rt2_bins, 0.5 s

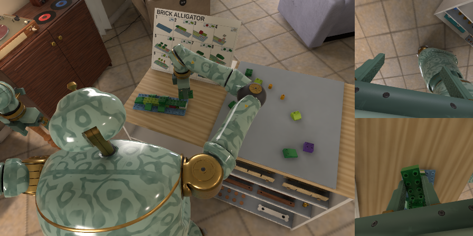R 588 -169 92, 1 -2 -100, -100 -6 -1, 30. L 335 354 196, 0 0 -100, 0 -100 0, 110. Base. Camera -65 -246 857, 56 12 -82, 5 -99 -11

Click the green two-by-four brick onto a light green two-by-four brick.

0 139 221 126 128 130 92 255 128 128 128 128 128 128 0 128 128 128
